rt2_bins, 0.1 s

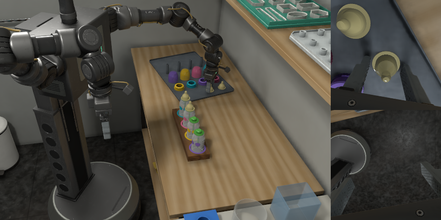R 394 -361 1180, 0 1 -100, 53 -85 0, 110. L 556 502 820, 0 1 -100, -9 -100 -1, 50. Base. Camera 854 -1061 1855, -27 75 -61, 94 35 1

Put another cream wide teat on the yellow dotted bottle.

0 128 128 128 128 128 128 0 128 128 128 128 128 128 206 128 128 128
